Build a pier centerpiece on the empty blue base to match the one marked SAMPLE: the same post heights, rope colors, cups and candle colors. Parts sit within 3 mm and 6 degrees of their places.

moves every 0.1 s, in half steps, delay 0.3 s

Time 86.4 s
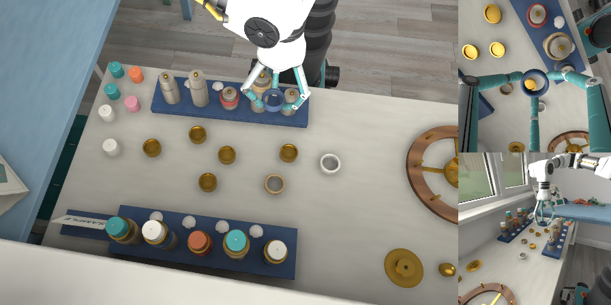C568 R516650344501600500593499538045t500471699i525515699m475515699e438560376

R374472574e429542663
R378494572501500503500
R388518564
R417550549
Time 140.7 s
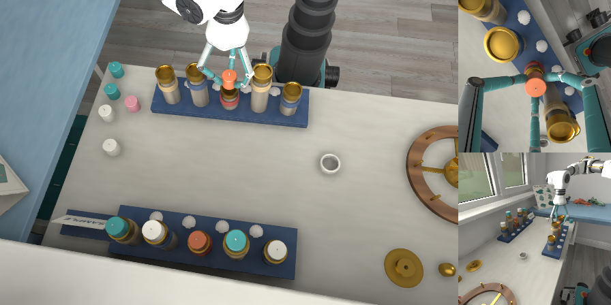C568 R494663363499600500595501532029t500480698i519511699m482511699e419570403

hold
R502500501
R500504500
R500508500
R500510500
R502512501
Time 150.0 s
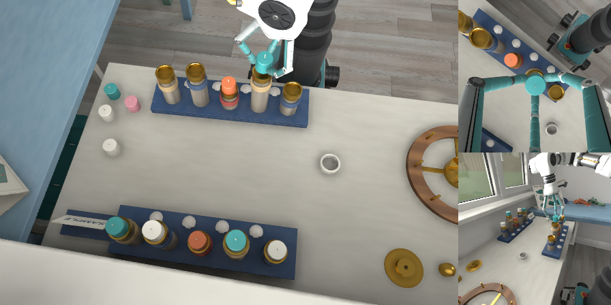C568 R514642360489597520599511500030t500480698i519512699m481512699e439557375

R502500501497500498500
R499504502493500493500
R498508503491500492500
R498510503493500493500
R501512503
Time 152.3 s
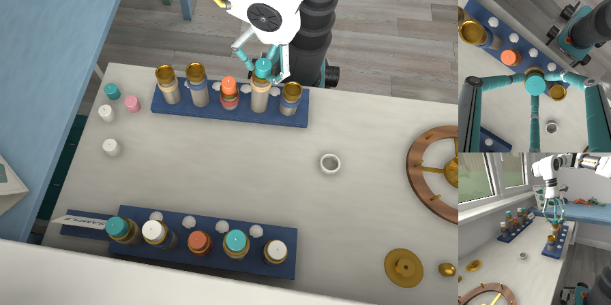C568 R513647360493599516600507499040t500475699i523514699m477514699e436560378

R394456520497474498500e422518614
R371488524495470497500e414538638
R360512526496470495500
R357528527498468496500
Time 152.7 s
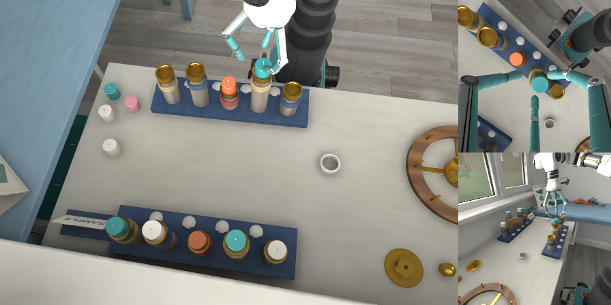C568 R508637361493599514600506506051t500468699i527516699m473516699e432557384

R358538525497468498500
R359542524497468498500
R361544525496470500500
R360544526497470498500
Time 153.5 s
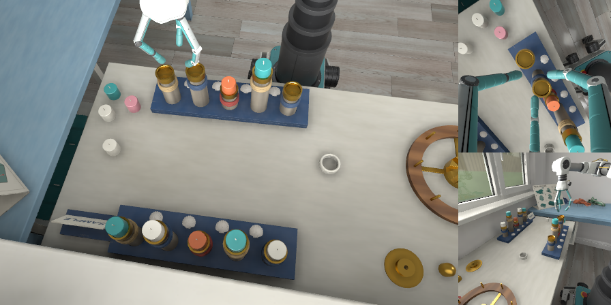C568 R463644367496600508592501539051t500468699i528516699m473516699e412577431

R362554523496468500500e516548591
R369566523495468497500
R378578524495468497500
R397596520495470497500
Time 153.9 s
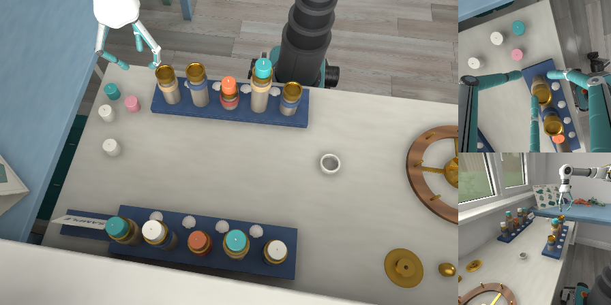C568 R440652371497600504584500555051t500468699i528516699m473516699e412585451

R419606515496472500500
R451592509496478500500
R477568507497486501500e502506504
R493538503497492501500
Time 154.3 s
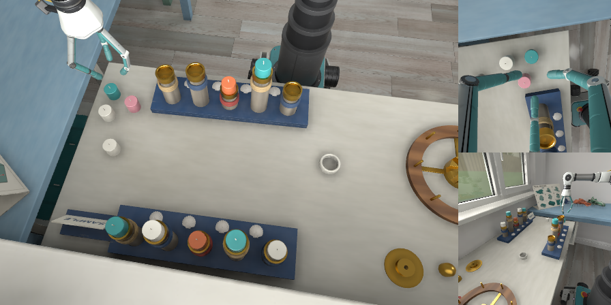C568 R419664374500600502573499568051t500468699i528516699m473516699e414591461

hold
hold
hold
hold
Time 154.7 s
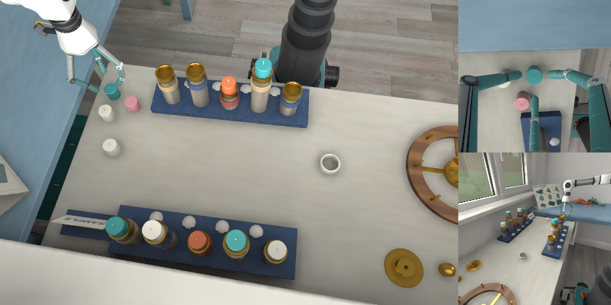C568 R413678375500600500566499575051t500468699i528516699m473516699e415591463

R502524501
R502550501t500503500i498499500m502499500
R501562503t500505500i496498500m504498500
R502552501t500507500i494497500m506496500
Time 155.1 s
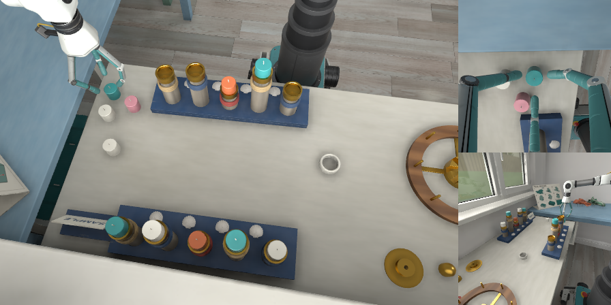C568 R413679375500600500565500576051t500468699i528516699m473516699e415592463

R502530501t500510500i491495500m509494500
R502512501499498502500t500505500i497498500m503498500
Rt500504500i497498500m504498500
R503500502500500500500t500507497i491495497m509495497
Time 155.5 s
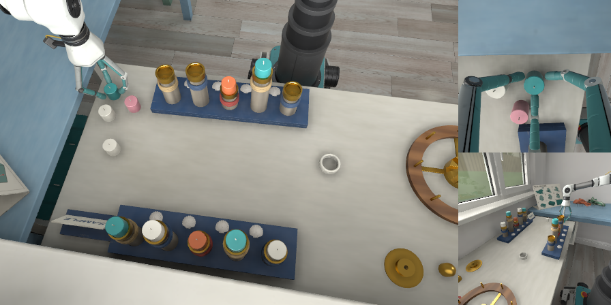C568 R413688374500600500565500576039t500475699i523513699m478513699e414591461

R503498502t500515495i481489493m520488493
R503494502t500522492i473484489m528484488
R502482501
R503464502500502500500t500520493
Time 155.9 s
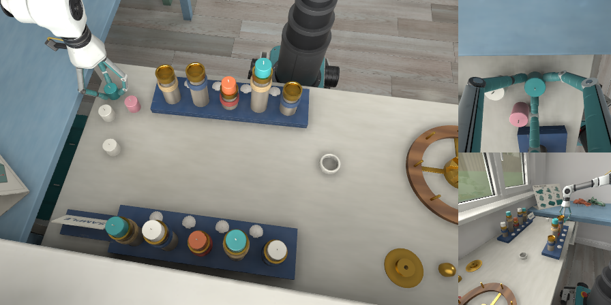C568 R413689374500600500565500576031t500479699i519511699m480511699e414590460

R507428500499510502500i473485489e505508518
R516396501499518502500t500519494e506510520
R535374497500526500500e504510512
R558370494500530500500
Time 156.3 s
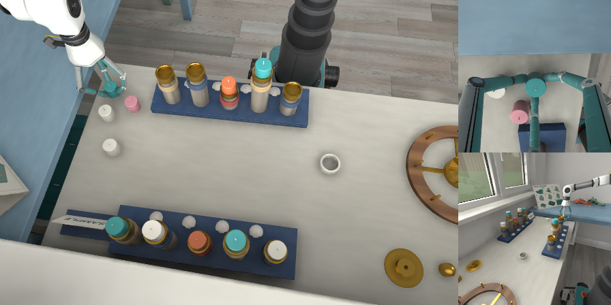C568 R413686375500600500565500576029t500481698i519511699m481511699e414590461

R586382488501530498500
R608400486502530501500
R624416484503530499500
R632426483500532500500
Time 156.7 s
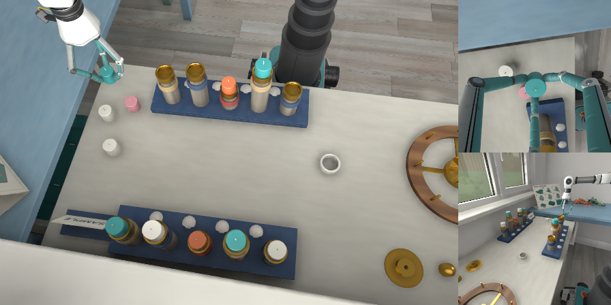C568 R418667374500600499575501566029t500481698i519511699m481511699e415592463

R637436483501532498500
R632448483501530498500
R607478488501526498500
R576506492501520498500
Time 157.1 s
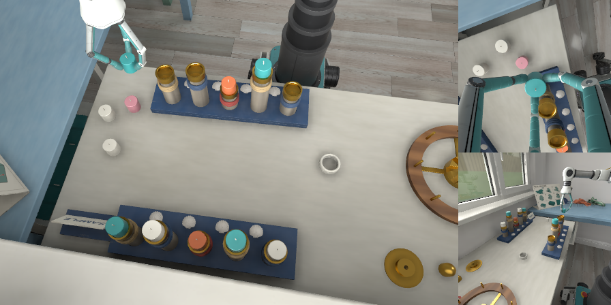C568 R438653371499600499586501552029t500481698i519511699m481511699e413588457

R543524496
R520524499
R507516500
Ri473485489m528485488
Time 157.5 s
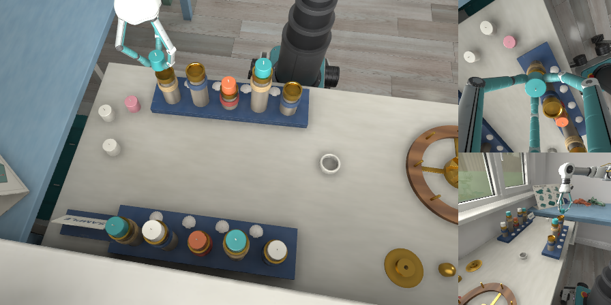C568 R454650369499600500592501539029t500481698i519512699m481511699e411583446

R503500502498500499500
R503498502
hold
hold
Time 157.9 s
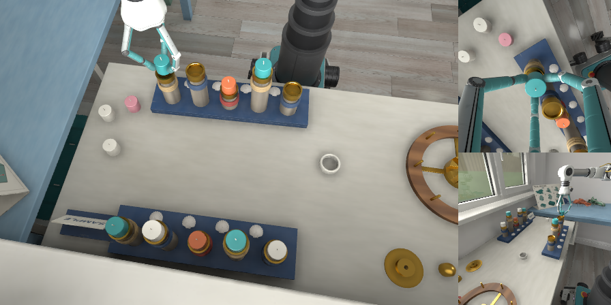C568 R456653369500600500593500538029t500481698i519512699m481511699e411583445

R500500500
R498504499
R497508501
R499510502
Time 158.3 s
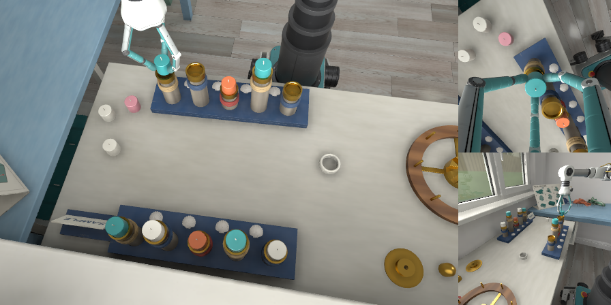C568 R456653369500600500593500538029t500481698i519512699m481511699e411583445

R501510503t500518495i472486489
R503512502
R503512502
R503512502
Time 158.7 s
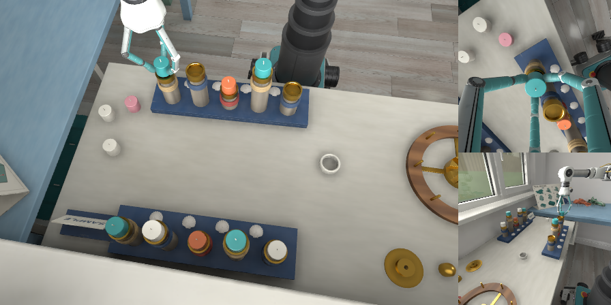C568 R455655368500600500593500538029t500481698i519512699m481511699e411584445

R502510501
hold
hold
Rm529486488
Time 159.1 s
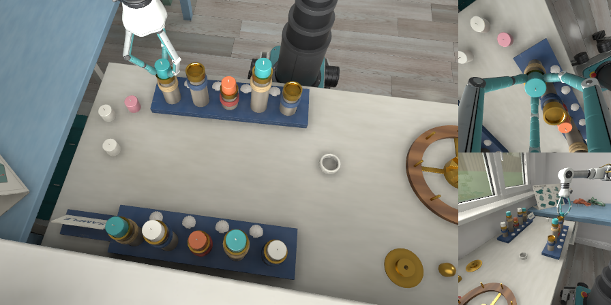C568 R455657368500600500593500538029t500481698i519512699m481511699e411584446

hold
hold
Rt500509497i485492495m515492495
R502498501500498500500t500499500i499500500m500499500
Ri501500500m499500500
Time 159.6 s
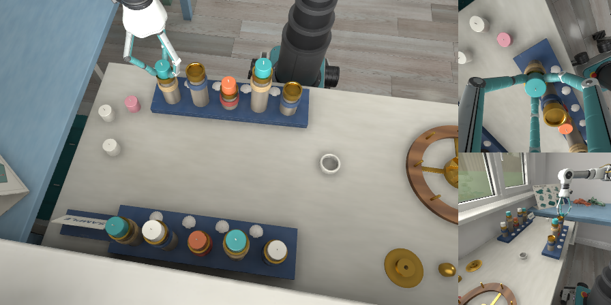C568 R455658368500600500593500538030t500481698i519512699m481512699e411584446

R502498501500500500500t500499500i501501500m499501500
Rt500498500i501501500m499501500
R503494502t500497500i502501500m498501500
R503484502t500491500i507504500m493504500
R502468501i506503500m494503500
R492444497499494502500t500494500
R477428495499490502500t500498501
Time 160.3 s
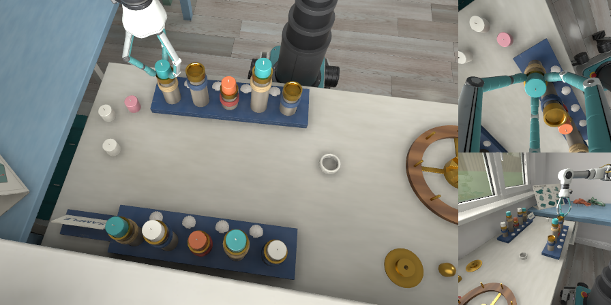C568 R455658368500600500592500538036t500477699i521513699m478513699e411584446

R450436489500484500500t500499501i501500500
R421460483502482501500
R396494476502480501500
R381524471502480501500
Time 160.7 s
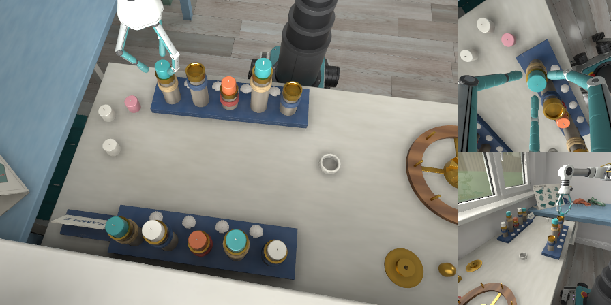C568 R454651368500600500592500540051t500468699i527517699m472516699e411583446

R376548471499478502500
R378564472499478502500
R386580474499476502500
R398594477499476502500
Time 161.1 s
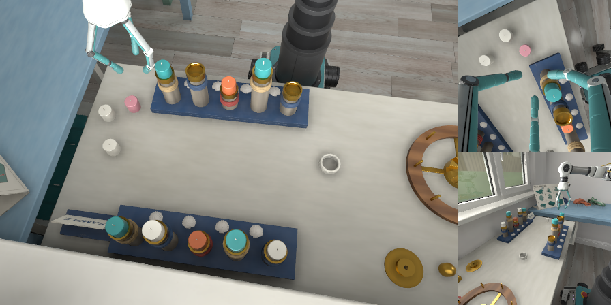C568 R439648364500600500587500550051t500468700i528516699m472516699e412584448

R418606483499478502500
R441610488498480503500
R467592493498484503500
R485566498
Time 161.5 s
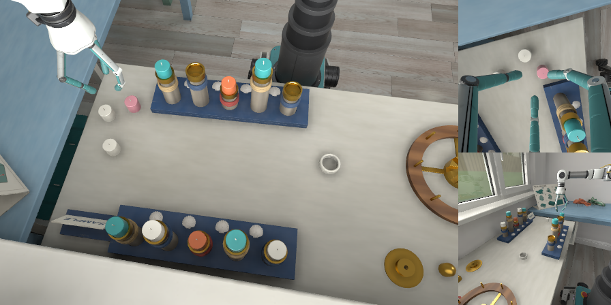C568 R420660359501600501580499561051t500468700i528516699m472516699e412584448

R496534500
hold
hold
R503498502
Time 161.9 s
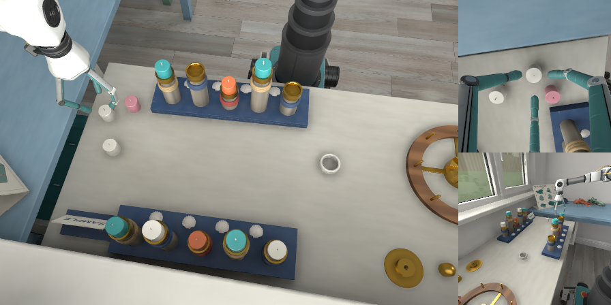C568 R412676357500600501573499568051t500468700i528516699m472516699e411585445

R503498502
hold
R503512502
R503540502500498500500
R503556502t500505500i497498500m504498500
